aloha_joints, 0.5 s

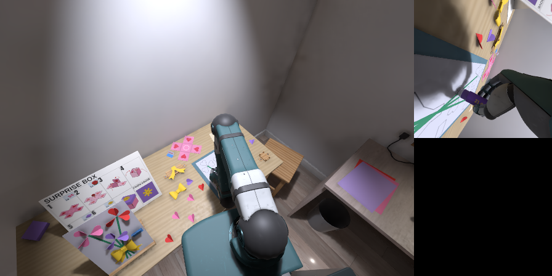R joints 4 82 129 -96 -76, 445 -59 63, 61 -63 -47, 68 73 -9, 19, tips 14 30 124, 20 64 125, 4 65 125. Torso joints 818. Base. Camera 14 152 962, 61 -17 -78, -28 -96 0
[0.077, 1.436, 2.256, -1.674, -1.334, 0.20, 0.014, 0.030, 0.124, 0.020, 0.064, 0.125, 0.004, 0.065, 0.125, 0.818, 0.000, 0.000, 0.000]

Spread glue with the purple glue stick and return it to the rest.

[0.170, 1.380, 2.173, -1.536, -1.336, 0.04, 0.016, 0.048, 0.118, 0.020, 0.052, 0.121, 0.004, 0.058, 0.122, 0.818, 0.000, 0.000, 0.000]
